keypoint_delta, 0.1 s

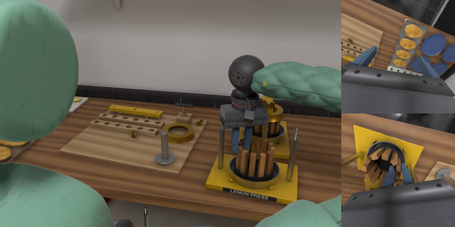R 178 467 757, 0 100 0, -99 0 -15, 20. L -492 266 936, 0 100 0, -99 0 15, 110. Camera 582, -1 43 90, 100 2 0

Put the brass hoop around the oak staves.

R500500500500500500500500500 L500500500
